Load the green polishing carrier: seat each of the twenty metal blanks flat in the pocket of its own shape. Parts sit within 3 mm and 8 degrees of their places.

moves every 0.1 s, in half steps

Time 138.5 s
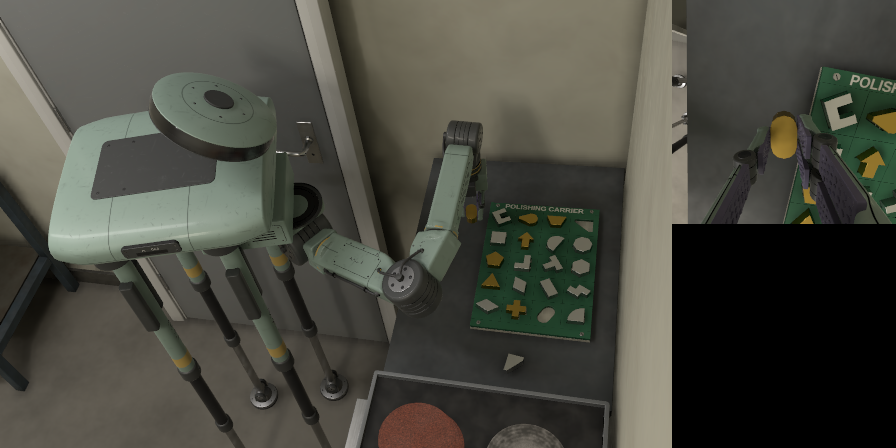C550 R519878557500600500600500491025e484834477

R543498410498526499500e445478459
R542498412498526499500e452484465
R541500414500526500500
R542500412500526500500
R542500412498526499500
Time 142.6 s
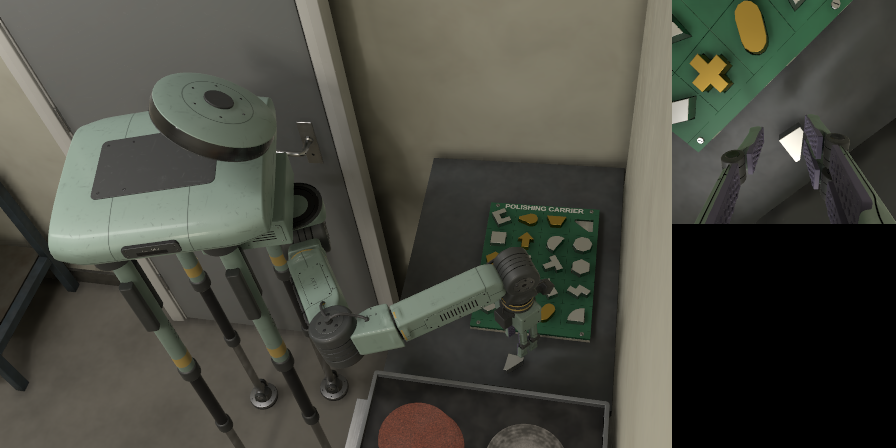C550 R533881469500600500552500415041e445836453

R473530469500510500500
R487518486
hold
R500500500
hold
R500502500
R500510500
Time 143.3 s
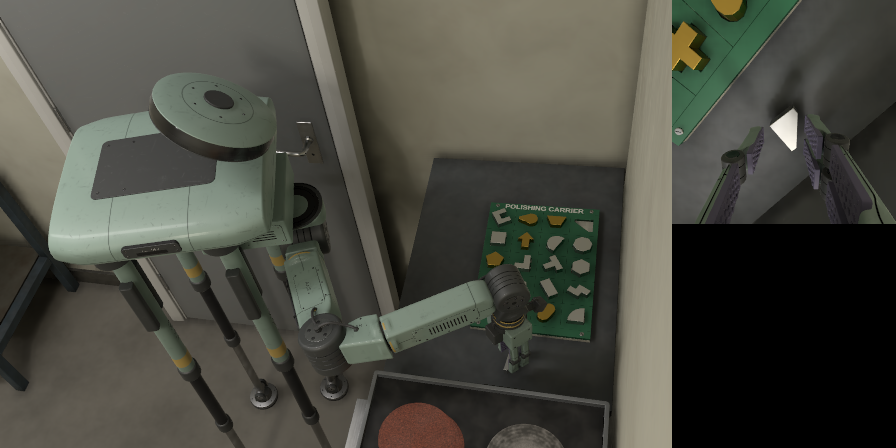C550 R529885465500600500549500413041e441838452

R499518502
R499520502
R500518500
R500512500
R500506500500500500486
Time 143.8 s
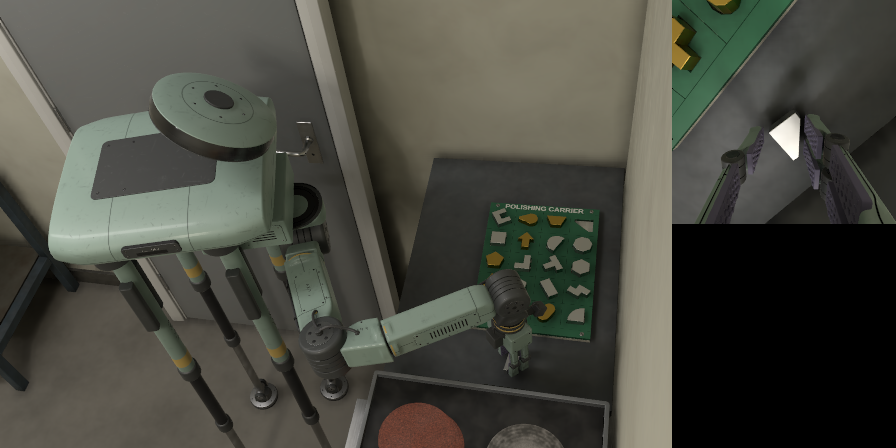C550 R529890465500600500549500413041e440840451

hold
hold
hold
R500500500500500500494
hold
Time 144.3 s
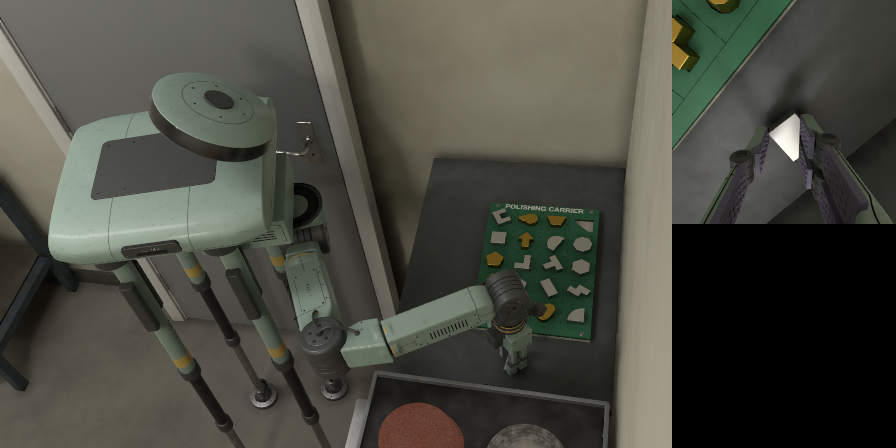C550 R529890465500600500549500413030e440840451

R500498500
R500484500
R501466502500502500500
R510456515500508500500
R520456531500514500500
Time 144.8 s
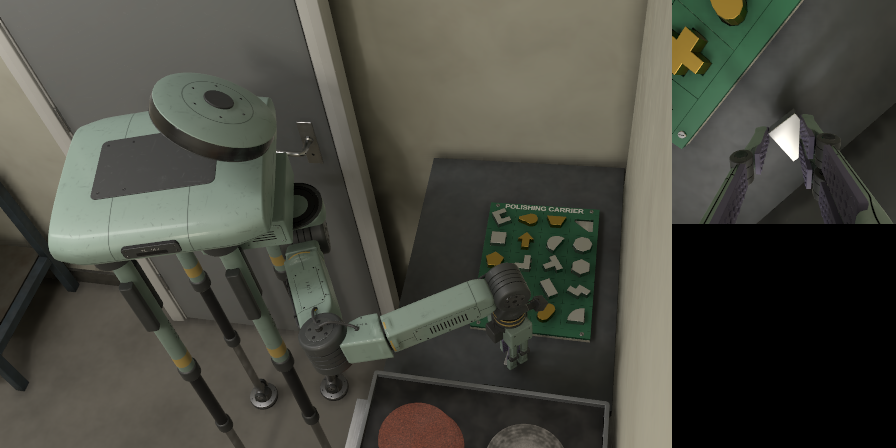C550 R530884466500600500546500411030e442837452

R538464557500526500500
R552474580500538500500
R558486588500542500500
R558494588500542500500
R557498589500542500500
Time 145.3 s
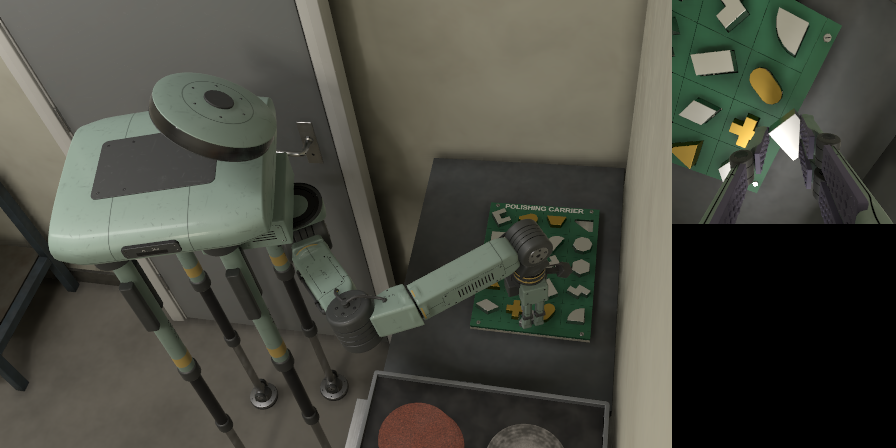C550 R543878487500600500515500401030e458830460

R557498589501542498500
R557498589501544498500
R559500590501544498500
R559500590500542500500
R558500588500542500500
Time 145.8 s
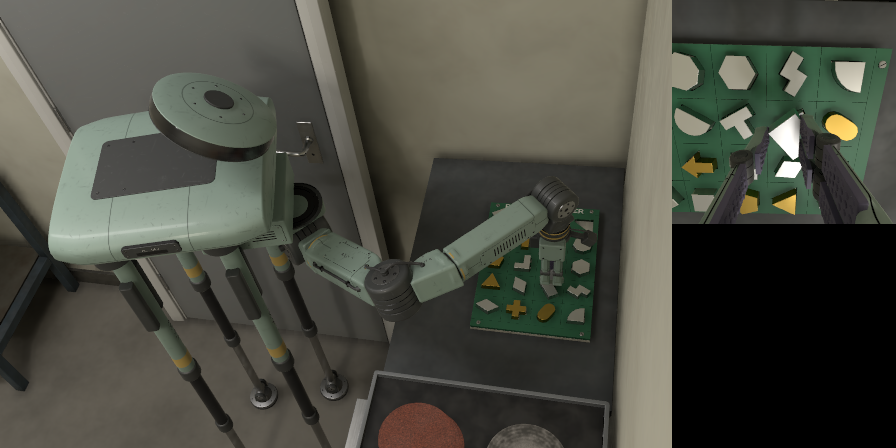C550 R559877512499600500474500403030e478827474

R558500588499542498500
R557500589499542498500
R557502589501542498500
R559508590501544498500
R558514588501542498500
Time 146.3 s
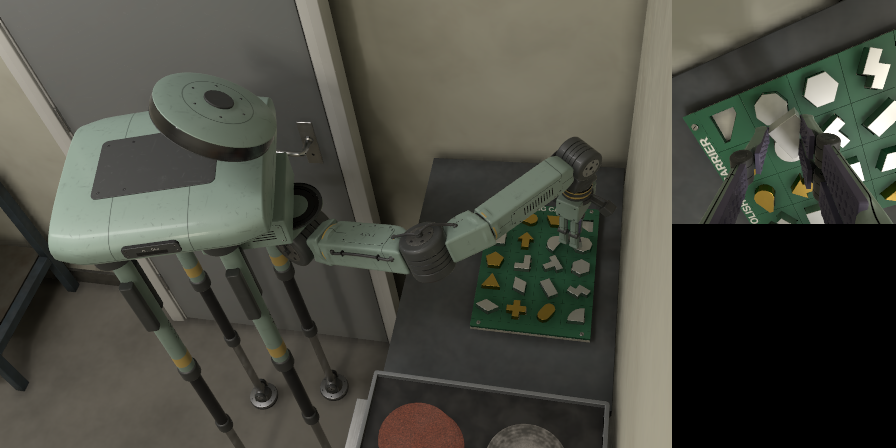C550 R574878536499600500438500422030e495827495

R555518584501540498500
R544520565499532498500
R528516539499520498500
R513508518501510498500
hold
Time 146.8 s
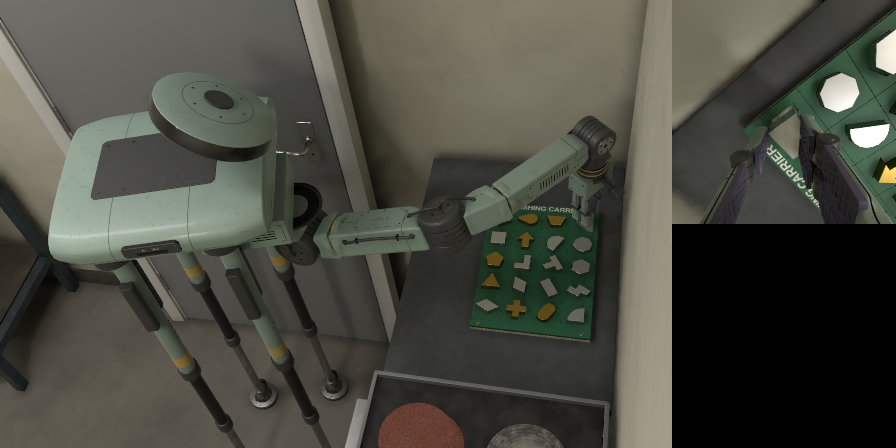C550 R584882552500600500420500440030e504830512

hold
hold
R501504498508498507500
R501510498516498511500
R501514498510500507500
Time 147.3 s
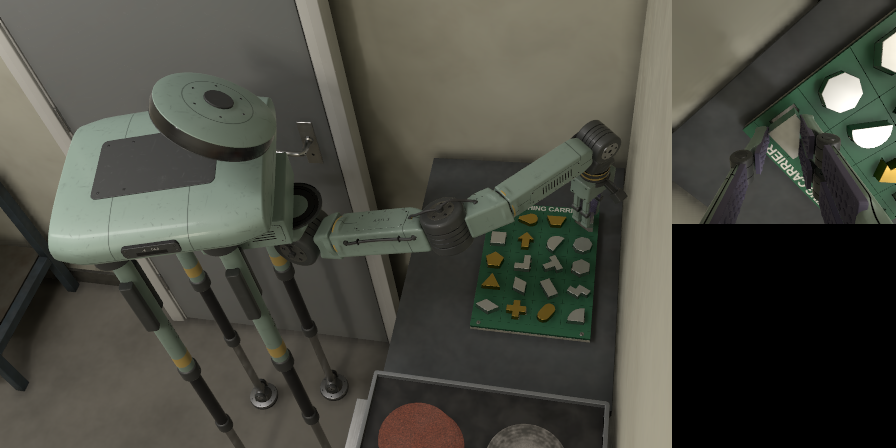C550 R584883551496600506421500439030e504833512

R501512498
R499514498
R500514500
R500512500
R500510500
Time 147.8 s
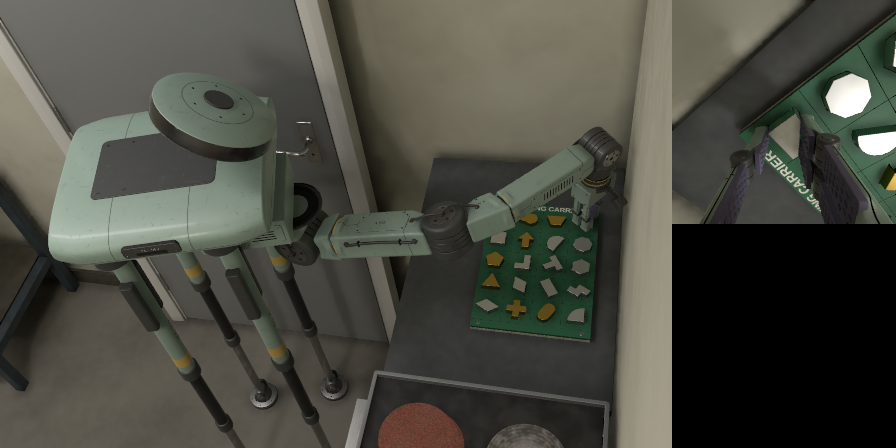C550 R584887551495600507421500439030e504834511

R500508500
R500504500502500501510
R500502500502500501508
hold
hold
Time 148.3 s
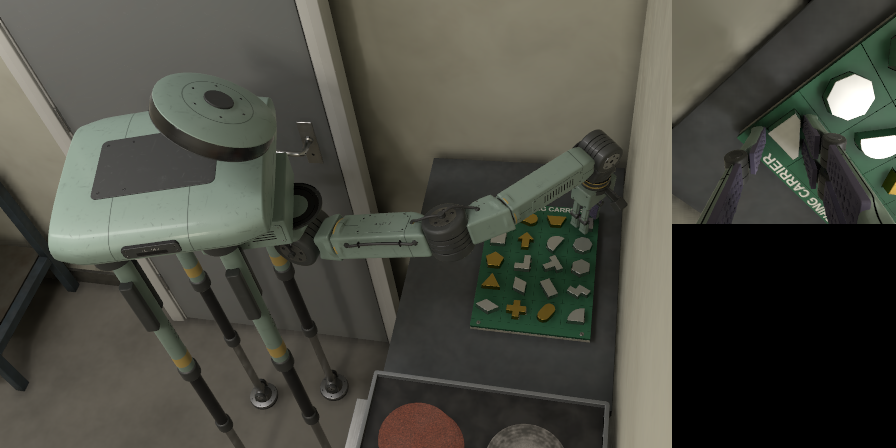C550 R584888551496600507421501439038e504835510

R500498500
R500484500
R500468500
R489448501498504501500
R474434505498510501532
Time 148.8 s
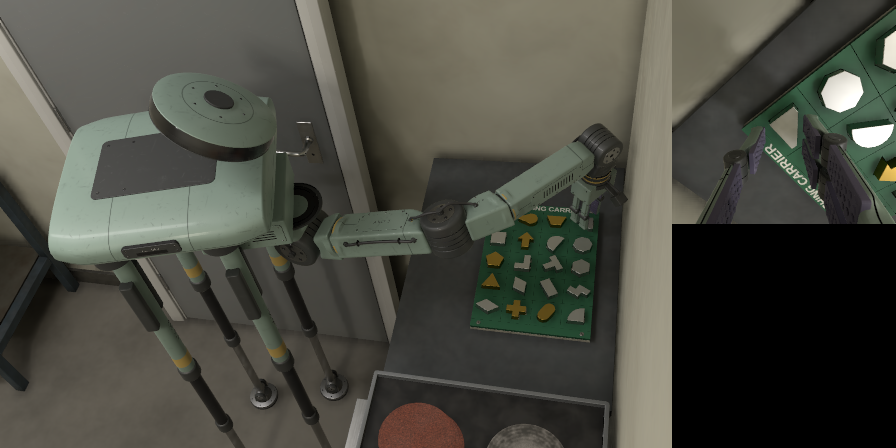C550 R583881551495600507420501441038e504832511

R451430511498516501500
R432436512496522501500
R423446513496526501500
R425458514496528501500e462466458
R425468514496528501500e469484458
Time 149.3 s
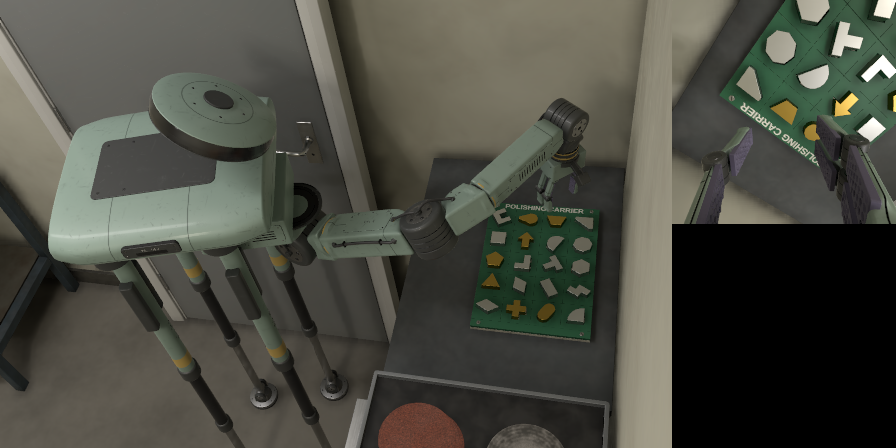C550 R566865554498600504409500459068e494819501

R425476514498528501500e472492461
R425480514498526501500e477500464
R425480514498526499500e476498466
R423480513496528499500e471484471
R428482512496526501500e477488479
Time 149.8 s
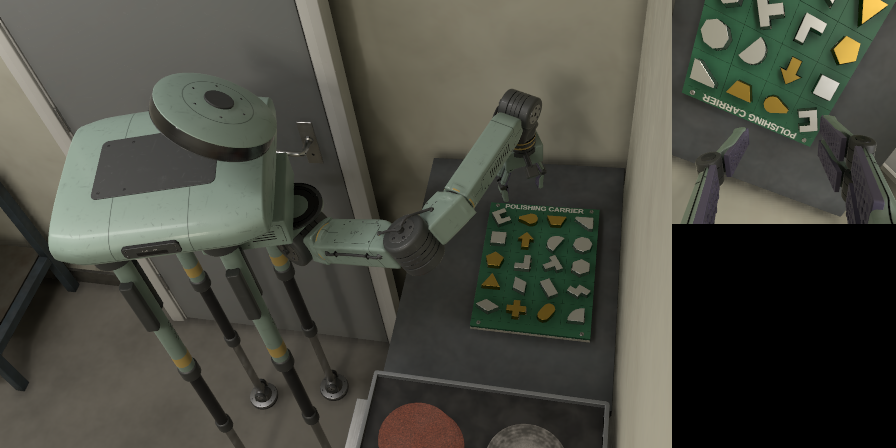C550 R545859558500600501401501484070e486817490

R445486511498520501500e492506485
R465492506499514502500e495508488
R482498503
hold
hold
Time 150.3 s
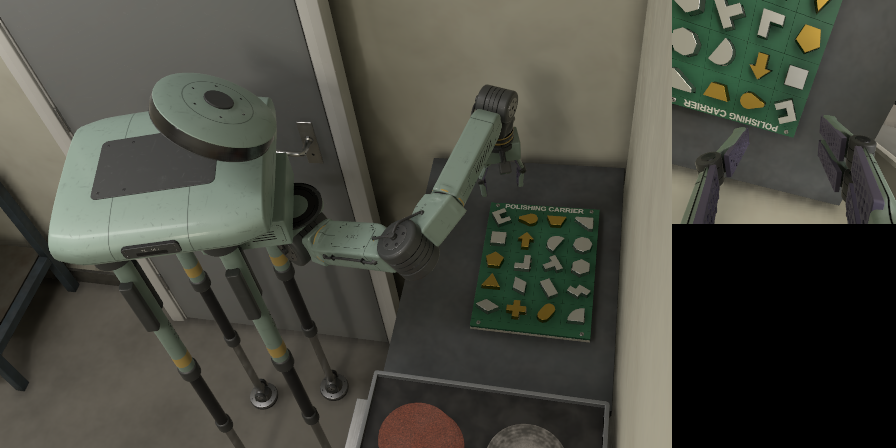C550 R536857559500600500400500495070e485817488

hold
hold
hold
hold
hold
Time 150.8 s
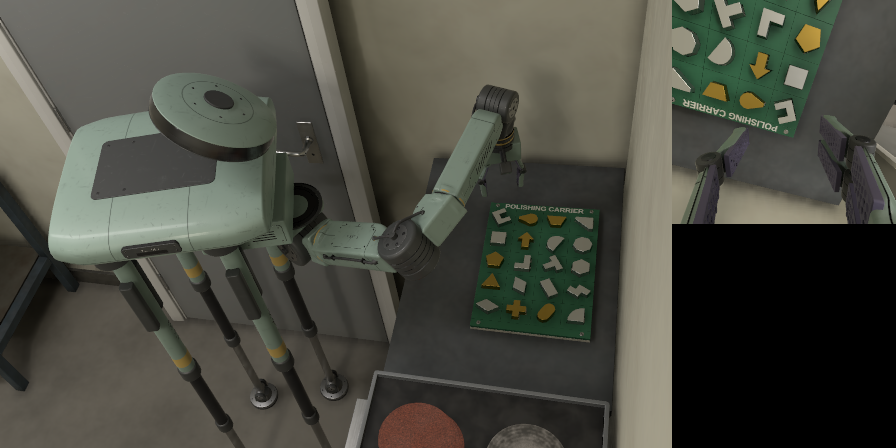C550 R536857559500600500400500494070e485817488

hold
hold
hold
hold
hold
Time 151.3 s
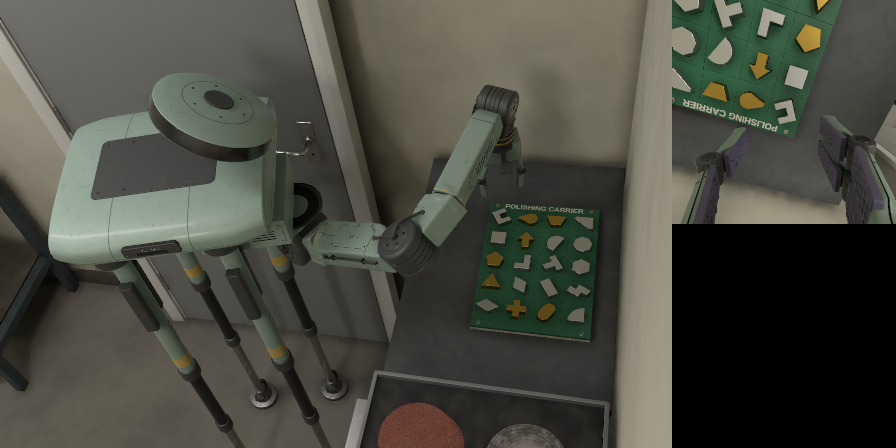C550 R536857559500600500400500494070e485817488

done
